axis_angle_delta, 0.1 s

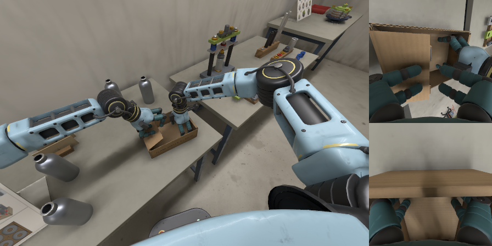R 514 -117 16, 0 0 -100, -98 -21 0, 87, tips 18 -52 131, 19 52 131, -19 51 132, -19 -51 131. L 485 -11 105, 11 -49 -86, 20 -84 51, 28, tips 19 23 110, 19 -22 109, -19 -22 109, -19 22 109. Base. Camera 122 -20 573, 59 -18 -79, -28 -96 0

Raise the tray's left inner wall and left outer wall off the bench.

right position: -0.1 -0.1 -1.2; rotation: -0.71 -0.60 0.37 0.5; gripper: 8.6; thumb: 0.0 0.0 0.0; index: 0.0 -0.2 0.1; middle: 0.0 0.2 0.0; ring: 0.0 -0.3 0.0
left position: 0.0 1.4 1.3; rotation: -0.16 0.21 -0.97 0.2; gripper: 4.8; thumb: 0.0 1.1 0.8; index: 0.0 -1.5 1.0; middle: 0.0 -1.6 1.0; ring: 0.0 1.2 0.9
base: 0.0 0.0 0.0
